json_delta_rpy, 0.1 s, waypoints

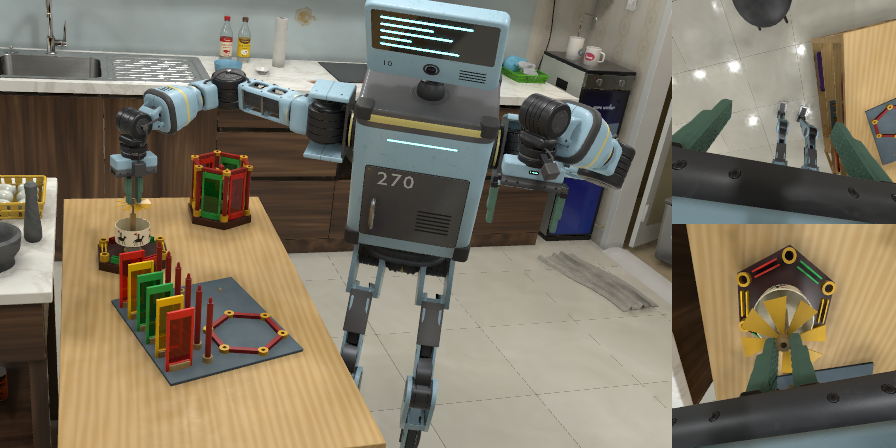R 141 -729 185, 0 0 -100, -70 72 0, 15. L 549 212 460, 0 0 -100, 0 -100 0, 110. Base. Camera 1977 6 1025, -91 -9 -41, -15 98 11

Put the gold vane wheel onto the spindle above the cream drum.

{"right": {"position": {"x": 0.0, "y": 0.0, "z": -6.0}, "rotation": {"roll": 0.1, "pitch": 0.3, "yaw": 0.1}, "grip": 0.07}, "left": {"position": {"x": 0.0, "y": 0.0, "z": 0.4}, "rotation": {"roll": -0.1, "pitch": 0.1, "yaw": 0.0}}, "base": {"forward": -0.3, "left": 0.1, "turn_left": 0.0}}
